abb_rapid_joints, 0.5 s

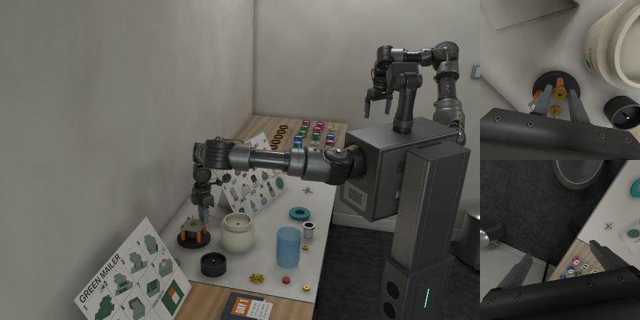R joints 141 32 -132 97 -76 40 144, 517 -326 382, 0 0 -100, 0 100 0, 110. L joints 106 64 -128 85 -67 9 -157, 475 566 91, 0 0 -100, -100 -3 0, 32. Torso joints 744. Base. Camera -1043 1169 1092, 81 -41 -42, -45 -89 0
T_ROB_R: MoveAbsJ [140.7,32.4,-131.5,96.7,-76.1,39.6,143.6], vmax, fine, tool0;
T_ROB_R: g_MoveTo 110.0;
T_ROB_L: MoveAbsJ [105.6,64.0,-127.7,85.4,-67.1,8.5,-157.3], vmax, fine, tool0;
T_ROB_L: g_MoveTo 31.7;
Set_torso [743.8];
Set_base [0.0,0.0,0.0];

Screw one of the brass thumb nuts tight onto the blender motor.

T_ROB_R: MoveAbsJ [140.7,32.4,-131.5,96.8,-76.0,39.5,143.8], vmax, fine, tool0;
T_ROB_L: MoveAbsJ [101.8,65.4,-120.9,85.0,-70.0,6.6,-115.1], vmax, fine, tool0;
Set_torso [744.7];
Set_base [0.1,0.0,0.0];
